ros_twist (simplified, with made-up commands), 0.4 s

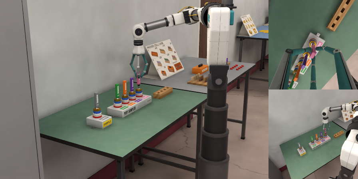R 460 -468 184, 0 0 -100, -90 44 0, 18, tips 0 -14 200, 15 8 199, -14 8 200. Base. Camera 181 1844 795, 13 -95 -29, -99 -13 -2

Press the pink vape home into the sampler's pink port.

twist: {linear: {x: 0.000, y: -0.004, z: -0.008}, angular: {x: 0.00, y: 0.00, z: 0.00}}
gripper: {position: 0.003}
thumb: {thumb_x: 0.000, thumb_y: 0.000, thumb_z: 0.000}
index: {index_x: 0.000, index_y: 0.000, index_z: 0.000}
middle: {middle_x: 0.000, middle_y: 0.000, middle_z: 0.000}
cmd_vel: {linear: {x: 0.000, y: 0.000}, angular: {z: 0.000}}
